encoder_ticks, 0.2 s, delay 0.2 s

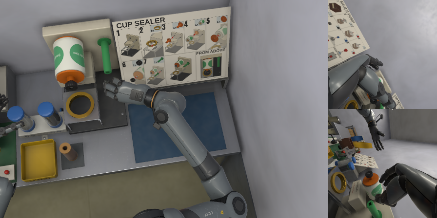R joints -14 53 19 124 106 -38 -78, 548 -311 1096, 78 21 -59, 21 79 57, 33, tips 17 22 124, 26 71 125, 6 72 125, -13 40 66. L joints 12 29 -31 126 2 -24 129, 562 8 1204, 28 -95 16, -96 -27 9, 96, tips 17 13 122, 29 -106 123, 6 -107 125, -18 -107 121. Torso joints 717. Base. Camera 15 -227 2228, 32 -16 -93, -44 -90 1
1894,2647,2261,3459,3254,1610,1161,33,17,22,124,26,71,125,6,72,125,-13,40,66,2183,2382,1696,3476,2072,1770,3516,96,17,13,122,29,-106,123,6,-107,125,-18,-107,121,717,0,0,2048

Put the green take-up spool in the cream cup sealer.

done
